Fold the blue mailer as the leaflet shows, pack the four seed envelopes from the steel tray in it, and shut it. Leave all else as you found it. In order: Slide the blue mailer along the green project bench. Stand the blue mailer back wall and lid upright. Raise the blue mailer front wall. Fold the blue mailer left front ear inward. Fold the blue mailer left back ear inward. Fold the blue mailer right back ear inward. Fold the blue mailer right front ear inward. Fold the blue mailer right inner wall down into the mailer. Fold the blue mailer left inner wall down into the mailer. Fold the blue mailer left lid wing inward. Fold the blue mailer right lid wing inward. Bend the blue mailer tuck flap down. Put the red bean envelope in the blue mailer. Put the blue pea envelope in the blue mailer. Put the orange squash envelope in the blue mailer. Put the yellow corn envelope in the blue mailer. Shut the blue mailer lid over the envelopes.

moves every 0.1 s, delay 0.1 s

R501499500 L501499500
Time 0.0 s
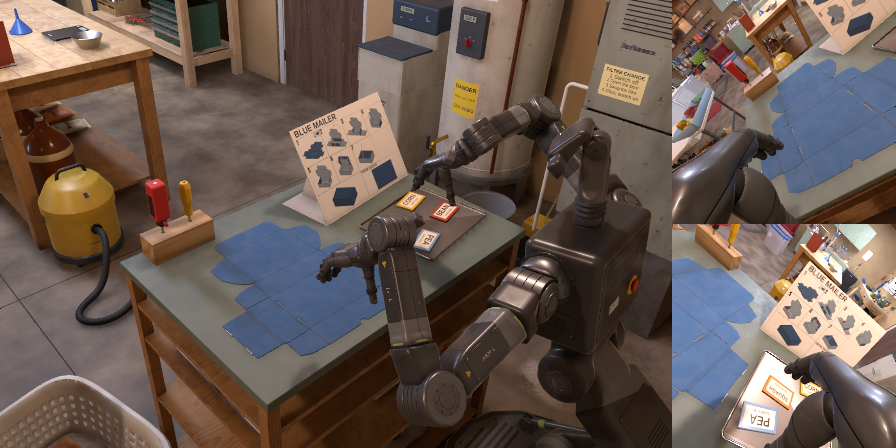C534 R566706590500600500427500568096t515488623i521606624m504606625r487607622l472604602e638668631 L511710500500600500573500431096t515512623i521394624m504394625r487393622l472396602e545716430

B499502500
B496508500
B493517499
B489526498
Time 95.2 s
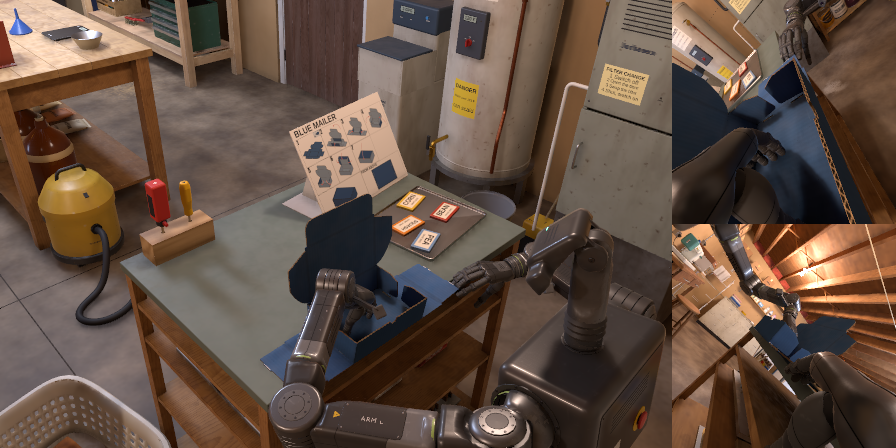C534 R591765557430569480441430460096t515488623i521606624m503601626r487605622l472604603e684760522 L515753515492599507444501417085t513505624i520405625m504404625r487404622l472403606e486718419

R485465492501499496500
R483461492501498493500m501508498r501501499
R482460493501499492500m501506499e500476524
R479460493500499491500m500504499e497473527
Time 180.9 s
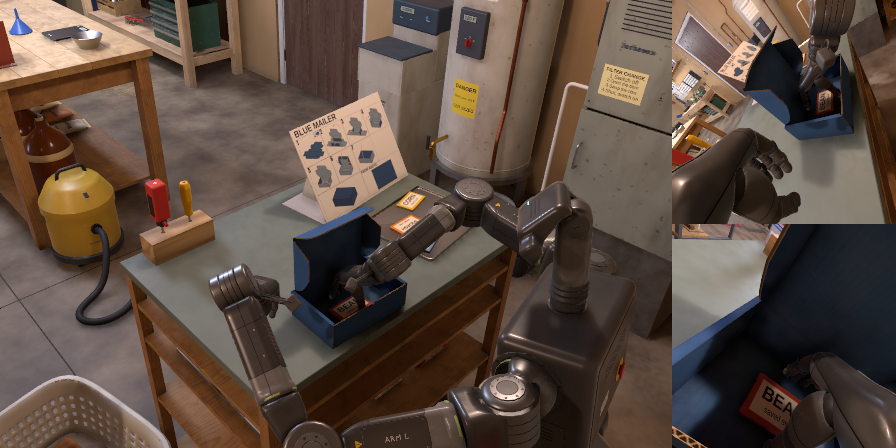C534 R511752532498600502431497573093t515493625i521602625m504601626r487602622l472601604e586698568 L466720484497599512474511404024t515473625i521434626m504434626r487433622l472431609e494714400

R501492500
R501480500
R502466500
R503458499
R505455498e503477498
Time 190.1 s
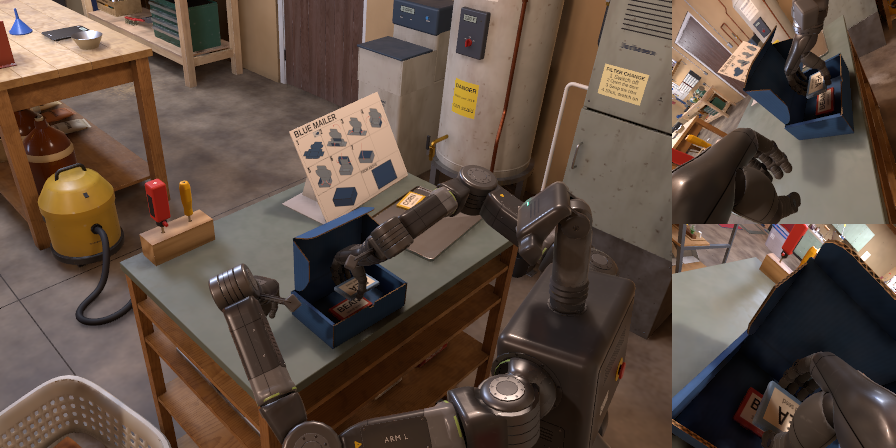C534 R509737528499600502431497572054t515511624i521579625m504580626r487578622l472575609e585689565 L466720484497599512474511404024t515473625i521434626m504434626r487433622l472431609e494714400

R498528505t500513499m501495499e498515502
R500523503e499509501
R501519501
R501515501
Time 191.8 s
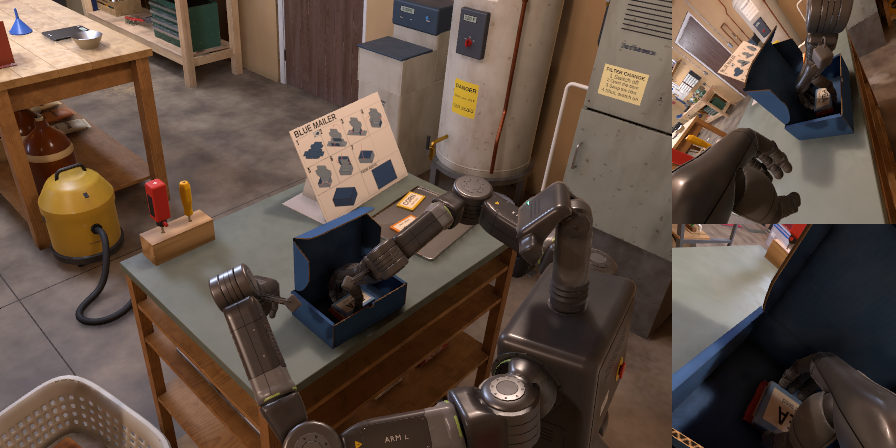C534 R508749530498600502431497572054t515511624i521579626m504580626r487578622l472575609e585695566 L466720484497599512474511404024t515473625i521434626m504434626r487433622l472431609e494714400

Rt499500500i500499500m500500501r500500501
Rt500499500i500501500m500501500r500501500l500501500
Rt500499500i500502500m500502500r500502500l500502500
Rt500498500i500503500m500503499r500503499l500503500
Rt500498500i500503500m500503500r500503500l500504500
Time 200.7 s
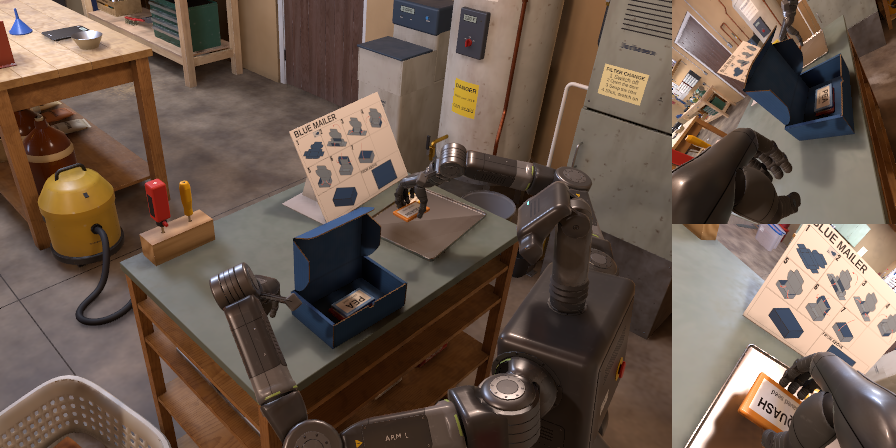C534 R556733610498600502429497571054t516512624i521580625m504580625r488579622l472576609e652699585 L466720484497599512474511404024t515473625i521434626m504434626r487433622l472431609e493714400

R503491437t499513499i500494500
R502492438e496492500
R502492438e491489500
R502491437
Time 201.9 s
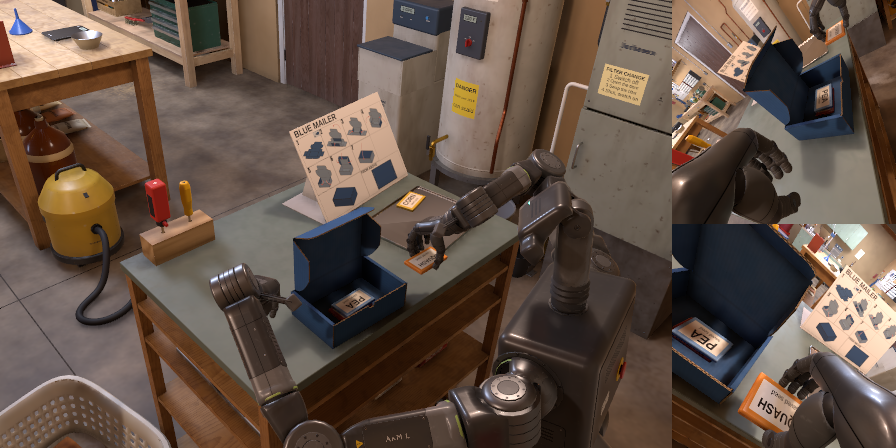C534 R554726542498600502431497572054t515512624i521580626m504580625r488579622l472576609e625684583 L466720484497599512474511404024t515473625i521434626m504434626r487433622l472431609e493714400

R452501465e435490479
R449502468500500500500e440492476
R449503475
R450503484
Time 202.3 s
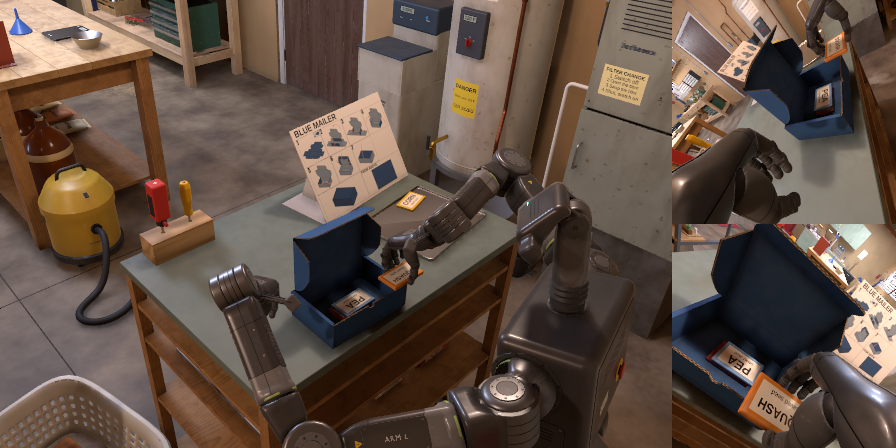C534 R535727530499600502431497572054t515512624i521580626m504580625r488579622l472576609e601681574 L466720484497599512474511404024t515473625i521434626m504434626r487433622l472431609e493714400

R451503495
R453505503
R460511508
R469517509
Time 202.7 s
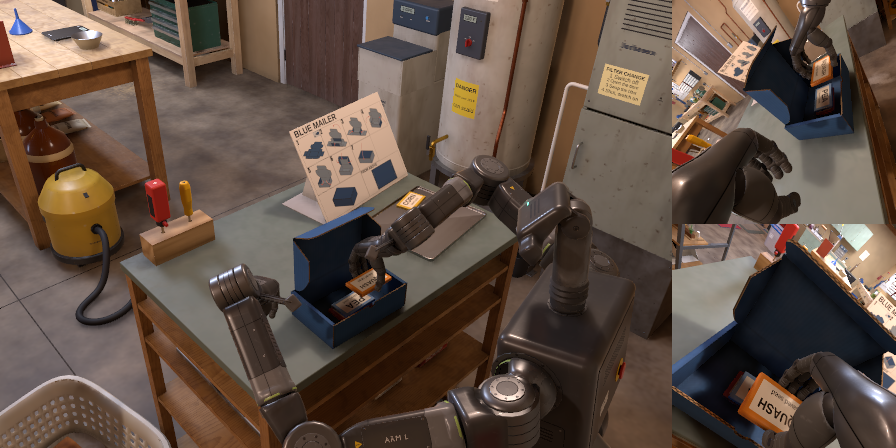C534 R517729529499600502431498572054t515512624i521580626m504580625r488579622l472576609e590684567 L466720484497599512474511404024t515473625i521434626m504434626r487433622l472431609e493714400

R481525509e490515497
R490529509e496514501
R496529506
R499525504
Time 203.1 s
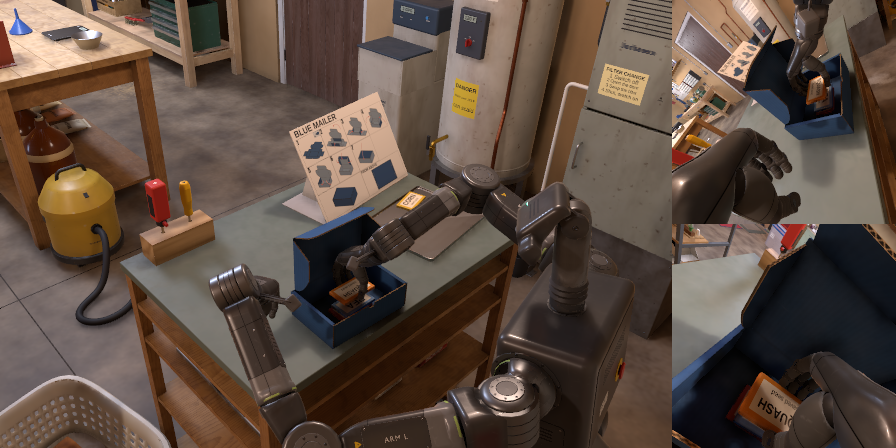C534 R511740531498600502431497572054t515512624i521580626m504580625r488579622l472576609e587689567 L466720484497599512474511404024t515473625i521434626m504434626r487433622l472431609e493714400

R501521502
R501516501
R502509500
hold
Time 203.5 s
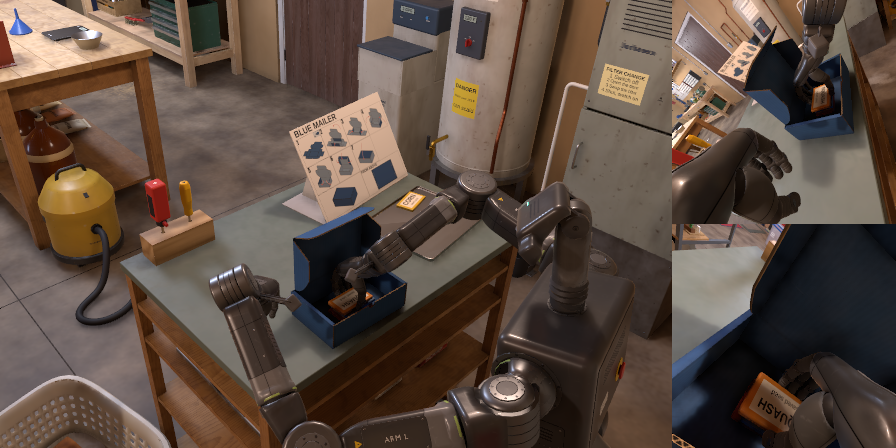C534 R510747532498600502431497572054t515512624i521580626m504580625r488579622l472576609e587693567 L466720484497599512474511404024t515473625i521434626m504434626r487433622l472431609e493714400

R502499500
hold
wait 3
R502499501
R502499502
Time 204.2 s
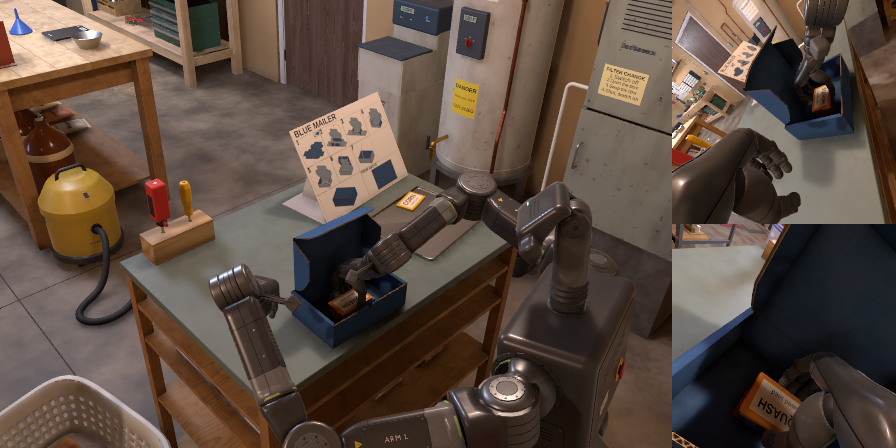C534 R511747532498600502431497572054t515512624i521580626m504580625r488579622l472576609e587693567 L466720484497599512474511404024t515473625i521434626m504434626r487433622l472431609e493714400

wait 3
Rt500510500i500496500m501497500r499499500
Rt500503500i500499500m500499500r500499500
Rt500499500i500501500m500501500r500501500l500501500
Rt500499500i500501500l500502500
Rt500498500i500502500m500502500r500503500l500503500
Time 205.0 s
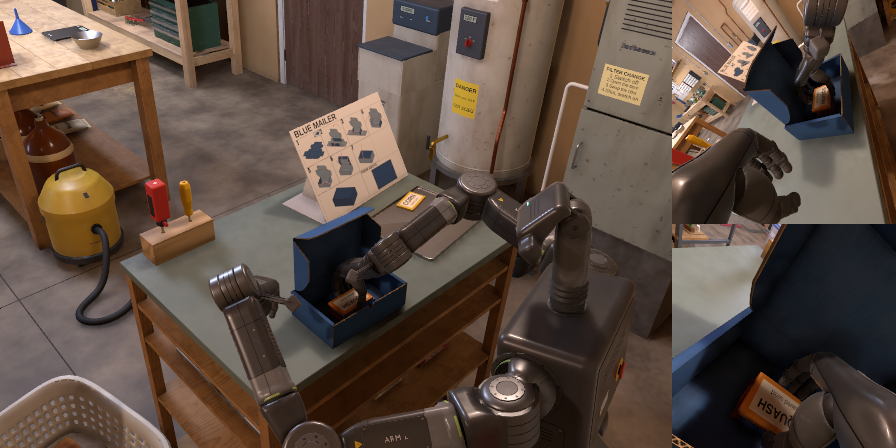C534 R511747532498600502431497572057t516510624i521582626m504581625r487580622l472577609e587693568 L466720484497599512474511404024t515473625i521434626m504434626r487433622l472431609e493714400

Rt500498500i500503500m500503500r500503500l500503500
Rt500495500i500506500m500506500r500507500l500507500
Rt500491500i500510500m500510500r500512500l500516498
Rt500487500i500514500m500514500r500515500l500518496
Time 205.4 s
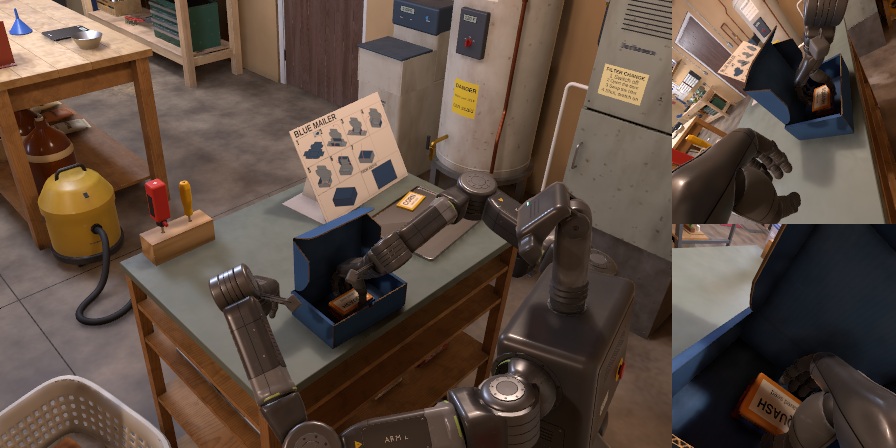C534 R511747532498600502431497572068t515505625i521588626m504588625r487588622l472587609e587693568 L466720484497599512474511404024t515473625i521434626m504434626r487433622l472431609e493714400

Rt500487500m500514500r500513500l500514495
Ri500508500m500509500r500508500
hold
hold
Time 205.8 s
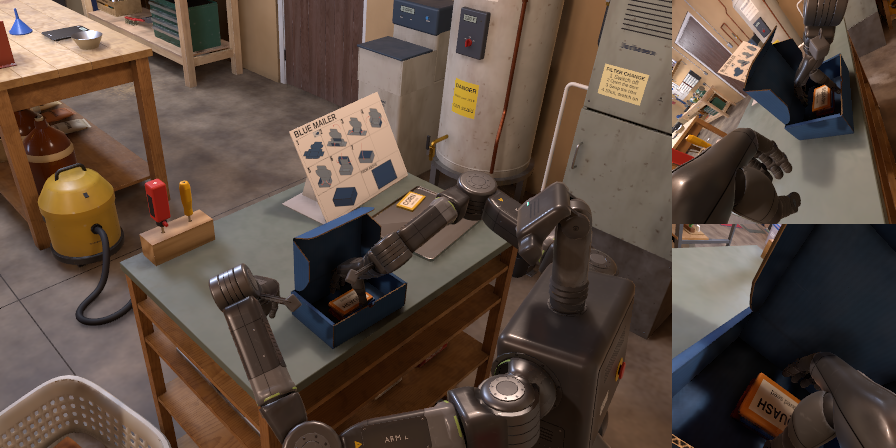C534 R511747532498600502431497572094t515492624i522601626m504601626r487601622l472600605e587693568 L466720484497599512474511404024t515473625i521434626m504434626r487433622l472431609e493714400

hold
R501497500
R502487500
R502474499
R503462499e503479497
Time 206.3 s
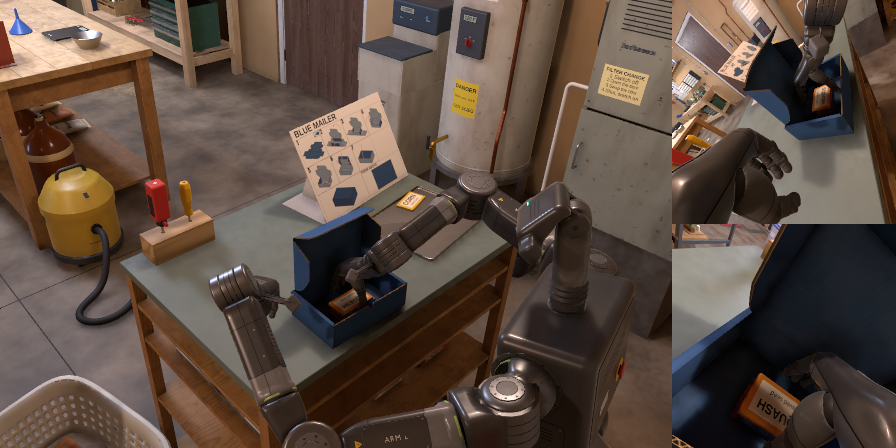C534 R511744532498600502431497572094t515492624i522601626m504601626r487601622l472600605e588691568 L466720484497599512474511404024t515473625i521434626m504434626r487433622l472431609e493714400

R505458497
R514460494
R524468491
R539479489
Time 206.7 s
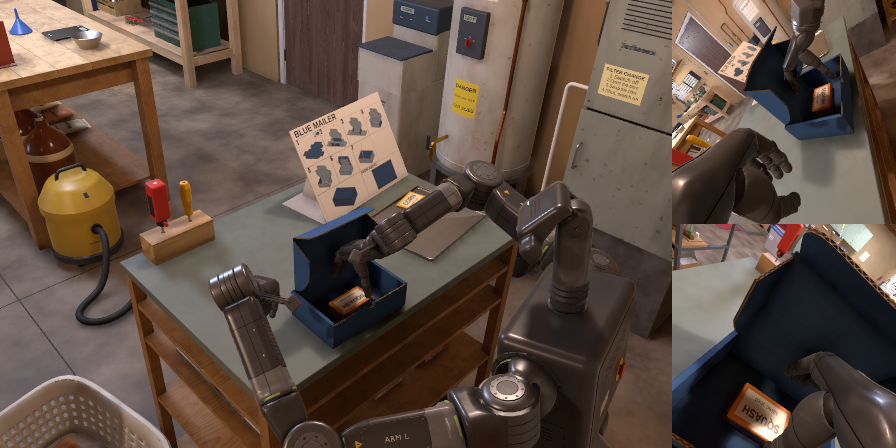C534 R514730531498600502431497572094t515492624i522601626m504601626r487601622l472600605e590683567 L466720483497599512474511404024t515473625i521434626m504434626r487433622l472431609e494714400

R549488488e521489511
R555494493
R556496502
R555497516
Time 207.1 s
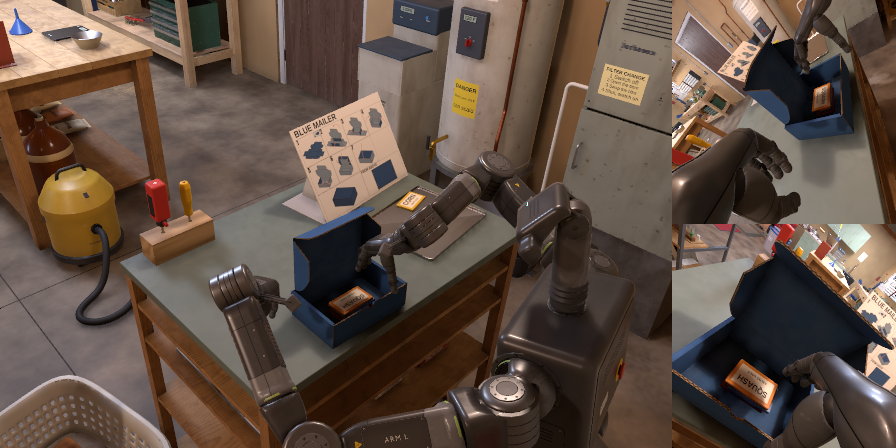C534 R532725527497600502431496572094t515492624i522601626m504601626r487601622l472600605e600680573 L466720484497599512474511404024t515473625i521434626m504434626r487433622l472431609e493714400

R553497526
R551498532
R549498534e563509519
R542499539499499499500e567512515
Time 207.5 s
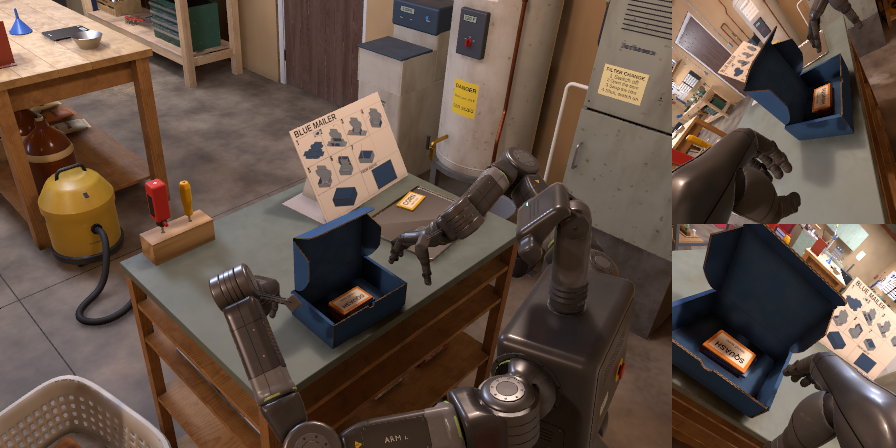C534 R551725537497600502431497572094t515492624i522601626m504601626r487601622l472600605e621683582 L466720484497599512474511404024t515473625i521434626m504434626r487433622l472431609e493714400

R532500544499498498500
R521502551499497498500
R513503556498496498500
R509503559498496498500
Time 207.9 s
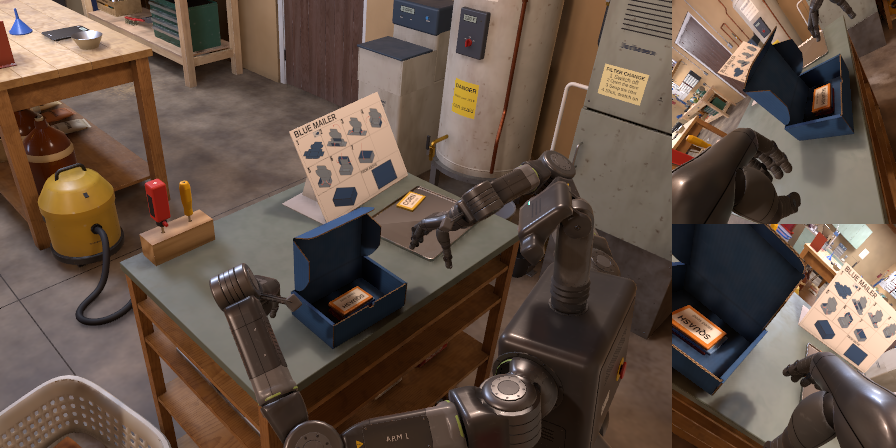C534 R562725555499600501429499570094t515492624i522601626m504601626r487601622l472600605e645691585 L466720484497599512474511404024t515473625i521434626m504434626r487433622l472431609e494714400

R508503560498496498500
R509503559499496498500
R509503558499496498500
R509503558499496498500
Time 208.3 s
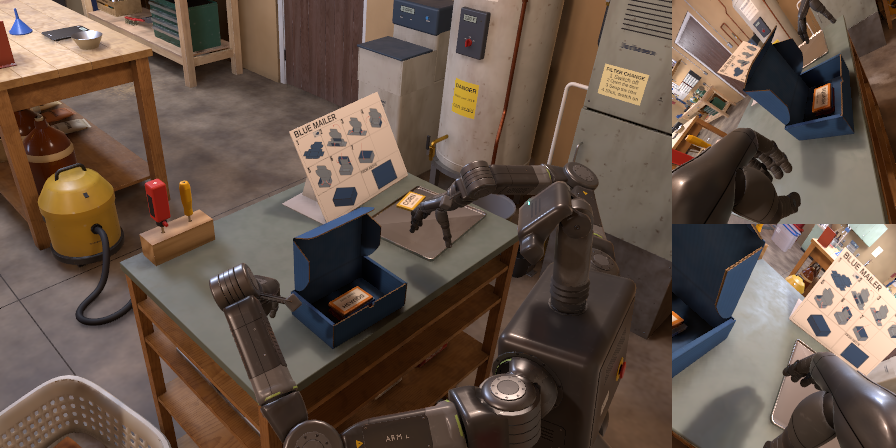C534 R565727578503600498425503566094t515492624i522601626m504601626r487601622l472600605e657697584 L466720484497599512474511404024t515473625i521434626m504434626r487433622l472431609e494714400

R509504558499496498500e514503497
R509504559499495498500
R509503559499495498500
R508503558499496498500
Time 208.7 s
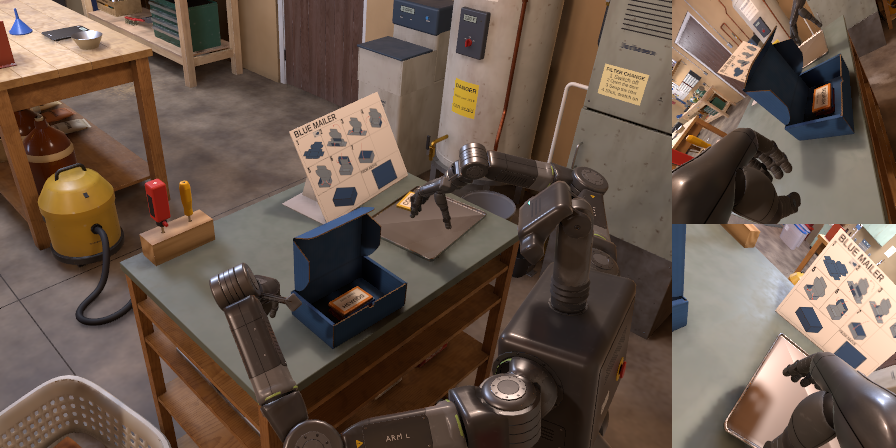C534 R567728601506600496421507561094t515492624i522601626m504601626r487601622l472600605e660698584 L466720484497599512474511404024t515473625i521434626m504434626r487433622l472431609e494714400

R508503558499496498500
R508502557499496499500
R509502557499496499500
R509503558500496498500
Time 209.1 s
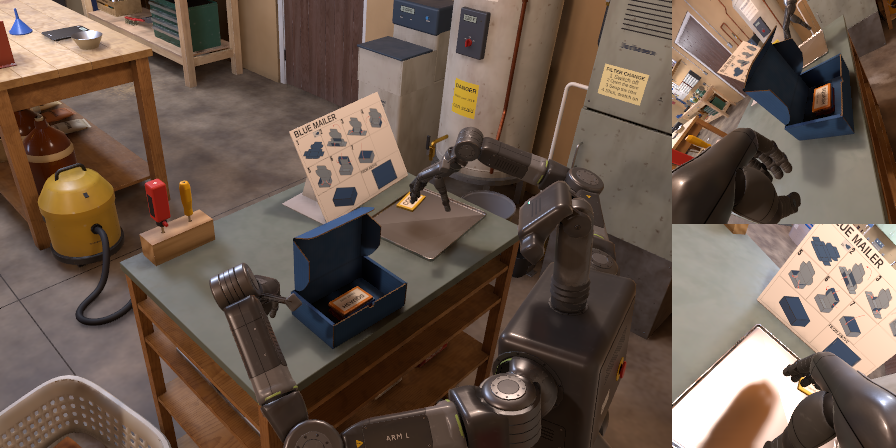C534 R570730623509599494418511557094t515492624i522601626m504601626r487601622l472600605e655699585 L466720484497599512474511404024t515473625i521434626m504434626r487433622l472431609e494714400

R508503557500496498500
R507506552499496498500e463495505
R506510545499496499500e463496503
R504517530
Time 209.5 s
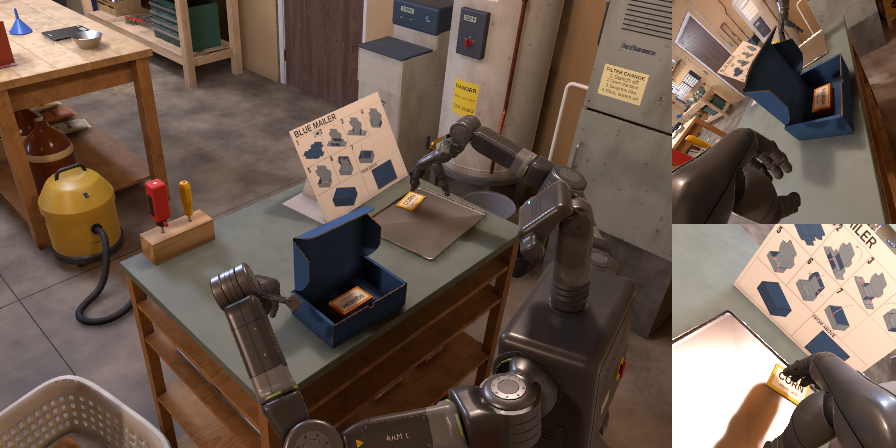C534 R573733645512599492416514552094t515492624i522601626m504601626r487601622l472600605e642698586 L466720484497599512474511404024t515473625i521434626m504434626r487433622l472431609e493714400

R503523515501499499500
R502518504
R501508501
R500500499
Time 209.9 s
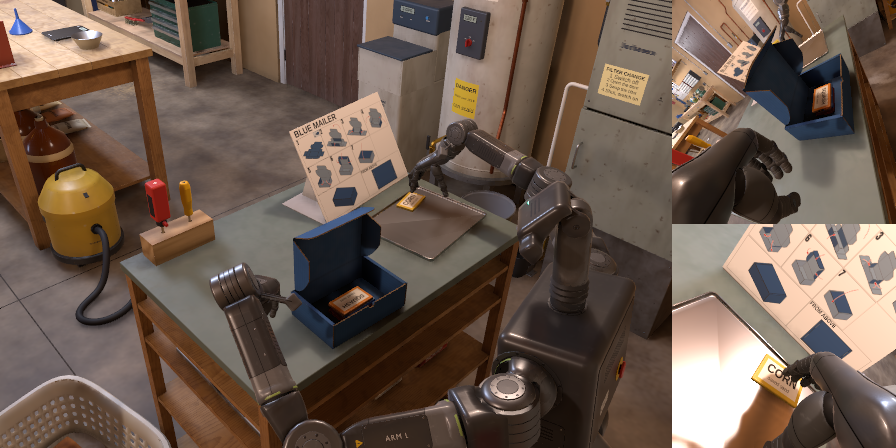C534 R574740651513599492415515550094t515492624i522601626m504601626r487601622l472600605e639700587 L466720484497599512474511404024t515473625i521434626m504434626r487433622l472431609e494714400

hold
hold
R500506499
R500513498
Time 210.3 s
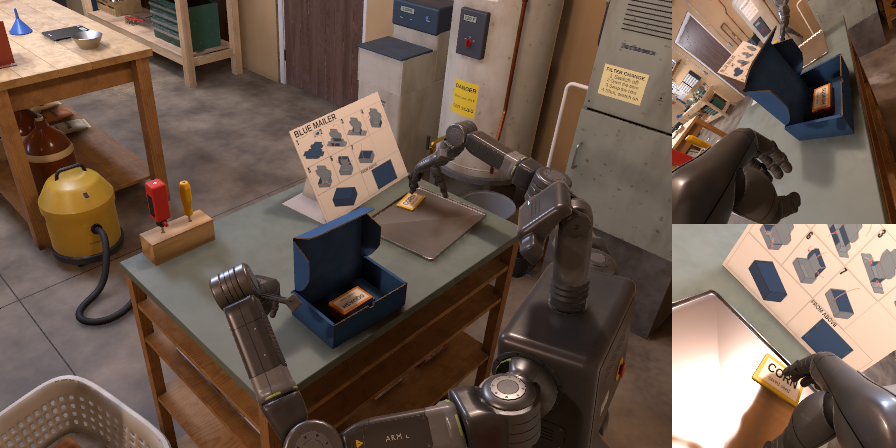C534 R573740651513599492415515551094t515492624i522601626m504601626r487601622l472600605e639700587 L466720484497599512474511404024t515473625i521434626m504434626r487433622l472431609e494714400

R501517498
R501514498
R501511499
R500508498
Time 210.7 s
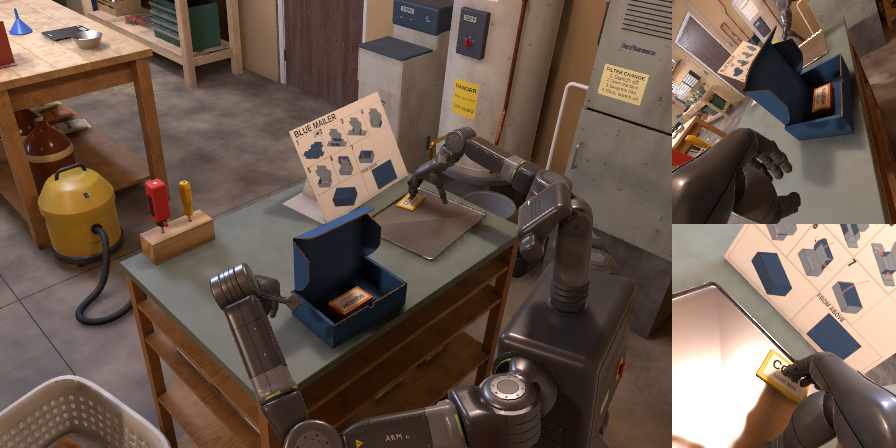C534 R573746651513599492415515551094t515492624i522601626m504601626r487601622l472600605e641703587 L466720484497599512474511404024t515473625i521434626m504434626r487433622l472431609e494714400

R503505495
R507503491
R510502488
R511502488
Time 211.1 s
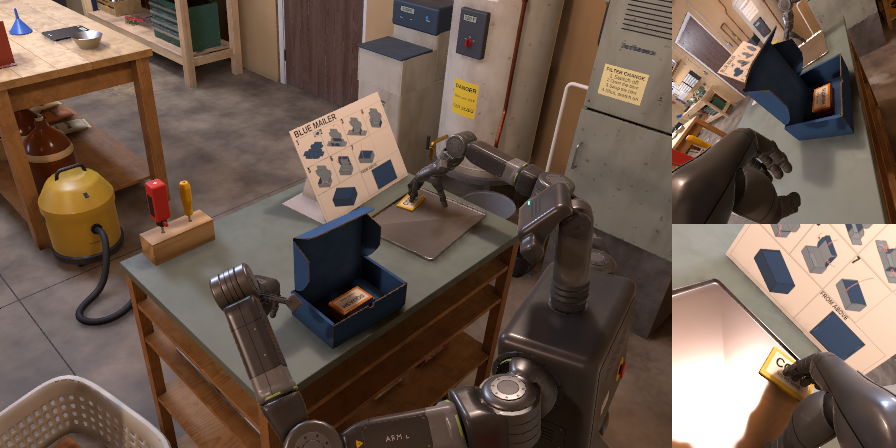C534 R574748649512599493415514551096t515492624i522601626m504604625r487601622l472600605e645704587 L466720484497599512474511404024t515473625i521434626m504434626r487433622l472431609e494714400

R511502488m501497501
R510502488
R507502491m501496501
Rm500495501
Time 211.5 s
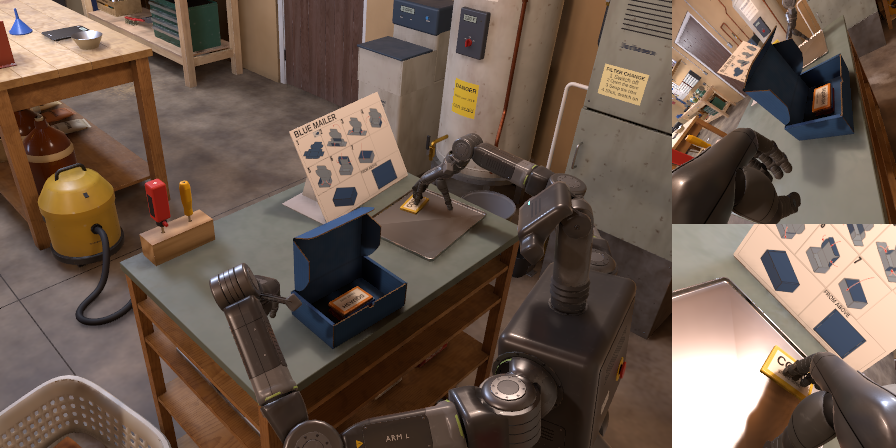C534 R578748645512599494415513551096t515492624i522601626m504604625r487601622l472600605e651704586 L466720484497599512474511404024t515473625i521434626m504434626r487433622l472431609e494714400

hold
Rm500496501
hold
hold
